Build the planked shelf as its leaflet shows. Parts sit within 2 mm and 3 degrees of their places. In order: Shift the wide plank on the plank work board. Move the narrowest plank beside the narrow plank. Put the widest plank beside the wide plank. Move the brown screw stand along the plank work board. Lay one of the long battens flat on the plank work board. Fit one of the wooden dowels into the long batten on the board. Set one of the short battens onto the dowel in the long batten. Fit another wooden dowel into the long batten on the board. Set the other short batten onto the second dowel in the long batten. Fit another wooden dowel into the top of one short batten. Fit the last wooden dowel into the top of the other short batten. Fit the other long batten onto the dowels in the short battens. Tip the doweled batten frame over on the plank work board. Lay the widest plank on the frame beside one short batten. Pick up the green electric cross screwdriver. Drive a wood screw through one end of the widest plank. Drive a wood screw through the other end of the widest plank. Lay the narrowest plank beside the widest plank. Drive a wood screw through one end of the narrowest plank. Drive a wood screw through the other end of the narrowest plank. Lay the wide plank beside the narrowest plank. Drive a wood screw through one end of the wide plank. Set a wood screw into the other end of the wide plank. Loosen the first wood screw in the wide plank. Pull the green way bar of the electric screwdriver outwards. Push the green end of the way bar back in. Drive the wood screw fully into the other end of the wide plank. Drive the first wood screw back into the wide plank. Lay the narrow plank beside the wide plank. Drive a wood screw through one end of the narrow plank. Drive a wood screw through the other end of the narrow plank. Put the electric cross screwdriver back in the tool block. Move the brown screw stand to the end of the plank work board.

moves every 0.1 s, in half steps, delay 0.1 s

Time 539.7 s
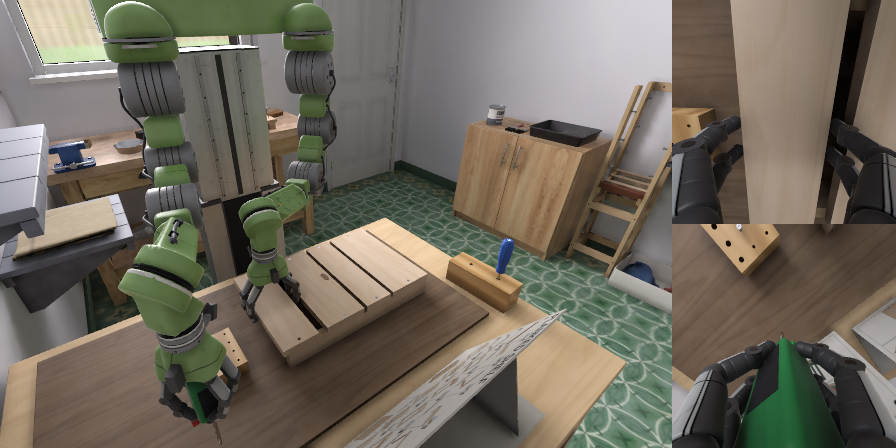C532 R449632329502600497600497495018t521484644i518519646m482516645r482483645e420582402 L460656409499600500581501558098t518558646i518444647m482444647r482557647e479602484

Lt500499500r500499500
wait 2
L499498503502500496500
L499498503505500493500
L498496501506500490500
L498494501506500490500
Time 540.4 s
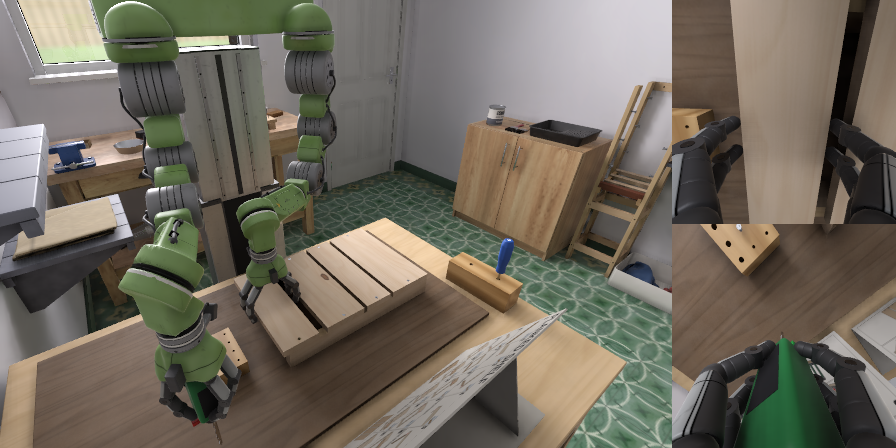C532 R449632329502600497600497495018t521484644i518519646m482516645r482483645e420582402 L460656409502600502581498558098t518557646i518443647m482443647r482557647e478602482

L498492501507500489500
L498492501507500489500
L498492501506500490500
L499492503507500492500
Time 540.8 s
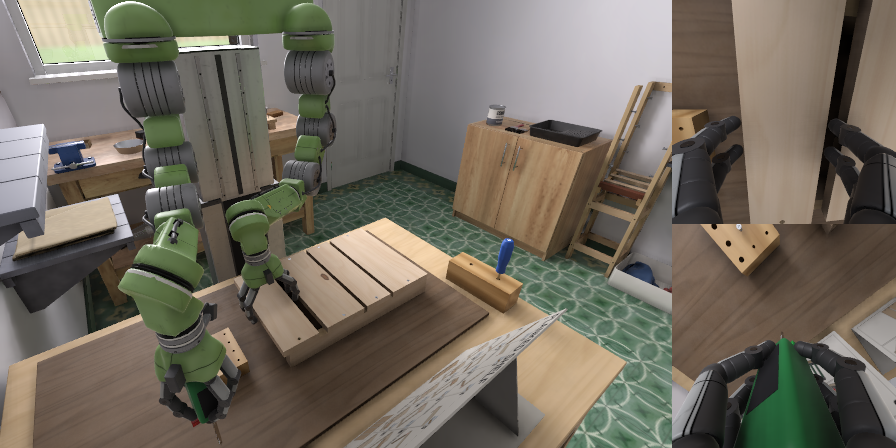C532 R449632329502600497600497495018t521484644i518519646m482516645r482483645e420582402 L459655409509599507581488558098t518557646i518443647m482443647r482557647e476599478

L506494506505500493500
L510496510
L515498514502500499500
L518498515
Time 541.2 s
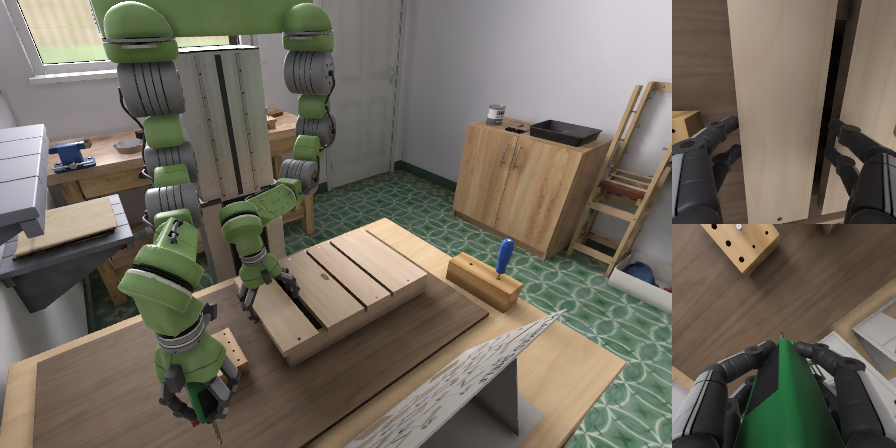C532 R449632329502600497600497495018t521484644i518519646m482516645r482483645e420582402 L460654409514598510580482557098t518557646i518443647m482443647r482557647e475598477

Li500501500m500501500
hold
L500500504
Lm500502500
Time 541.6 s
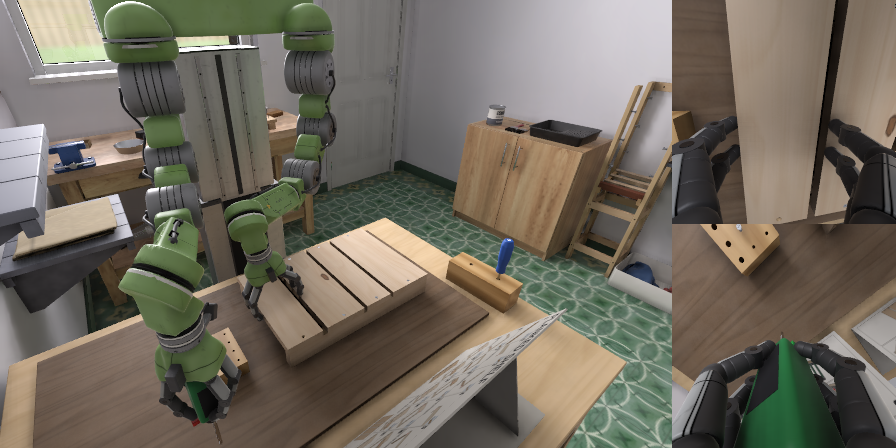C532 R449632329502600497600497495018t521484644i518519646m482516645r482483645e420582402 L462654411514598511580482557099t518557646i518443647m482442647r482557647e476598478

Li500501500
L503498505
hold
L505498504
hold
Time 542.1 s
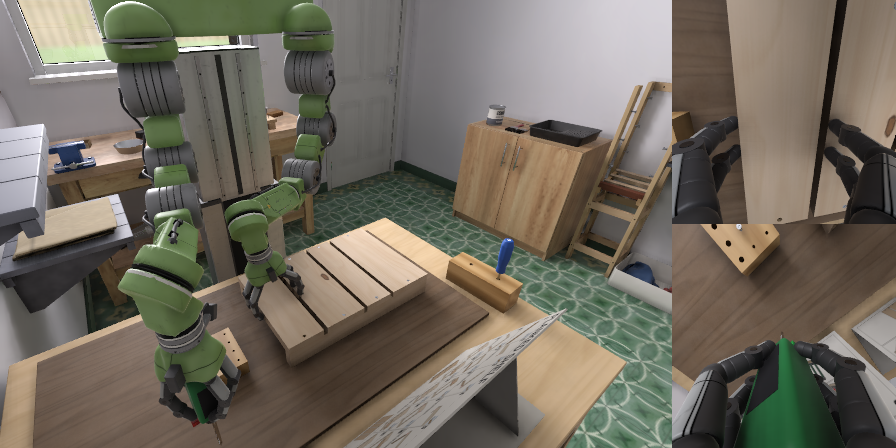C532 R449632329502600497600497495018t521484644i518519646m482516645r482483645e420582402 L463654411514598511580482557098t518557646i518443647m482443647r482557647e476598479

hold
hold
L493482499t500501500i500498500m500498500r500501500
L487466494
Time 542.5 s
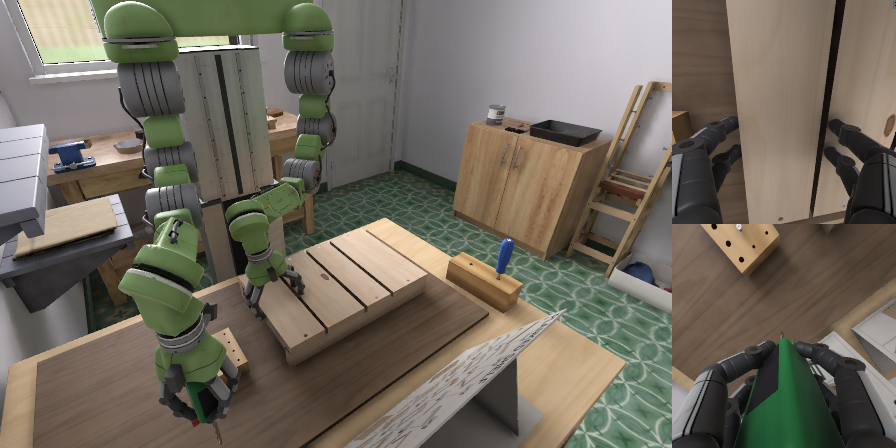C532 R449632329502600497600497495018t521484644i518519646m482516645r482483645e420582402 L463654411514598511580482557098t518557646i518443647m482443647r482557647e476598479

L483458491
L487464494
L492478498
L498490501
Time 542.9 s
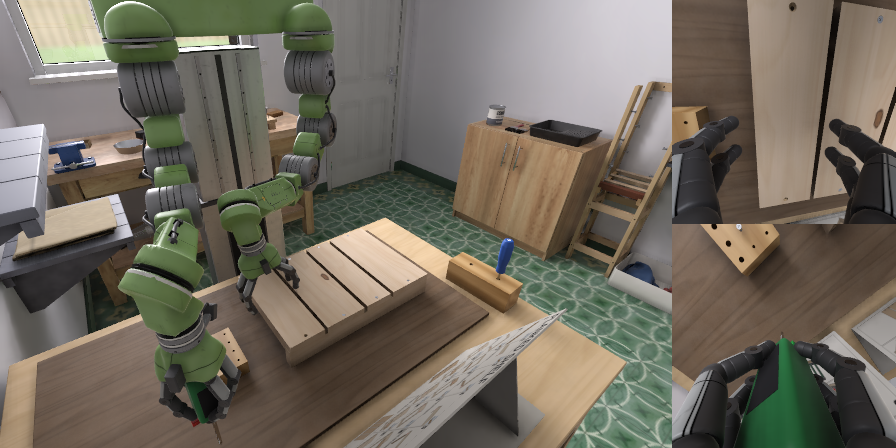C532 R449632329502600497600497495018t521484644i518519646m482516645r482483645e420582402 L460646409514598511580482557100t518558646i518441647m482442647r482558647e475595476

hold
hold
R500494504 L499498503
R500484504e501488497 L499488503e499494498
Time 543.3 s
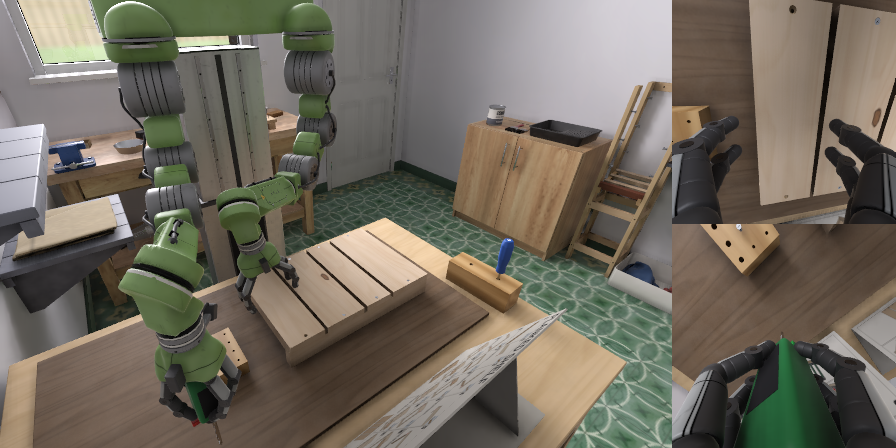C532 R449632329502600497600497495018t521484644i518519646m482516645r482483645e420582402 L460646409514598511580482557100t518558646i518441647m482442647r482558647e475594476

R499468503e501472497 L499472503e499478498
R501452502e500458496 L500456504e499462498
R502446503e500452496 L500448504e499452498
R500446504e501450497 L500448504e499452498
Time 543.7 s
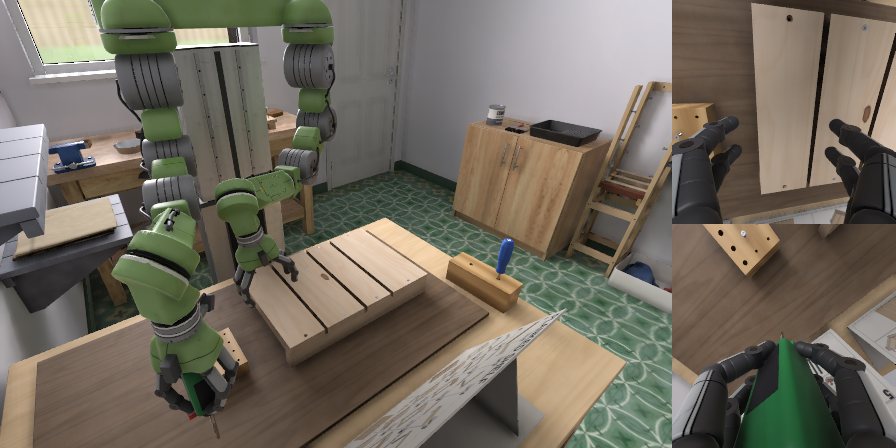C532 R449625329502600497600497495018t521484644i518519646m482516645r482483645e420578401 L460640409514598511580482557100t518558646i518441647m482442647r482558647e475590476

R500454504e501454497 L501458502e499456498
R499472503e501468497 L502474503e499468498
hold
hold
